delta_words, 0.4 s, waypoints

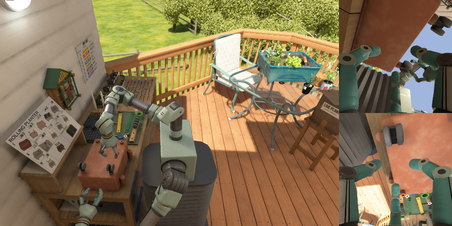R -338 940 813, 0 100 2, -74 -1 67, 57, tips 0 -37 147, 32 18 147, -32 19 147. L -429 1097 650, 6 0 100, -86 -50 5, 62, tips 0 39 147, 34 -19 146, -34 -19 146. Base. Camera 1999, 0 61 79, 100 -1 0

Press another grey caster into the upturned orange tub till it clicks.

R right 19 up 7 away 159 cw 23 open 1t500500500i500500500m501499500 L away 1 tipaway 0 open 1t500500500i500500500m500500500 B500500500
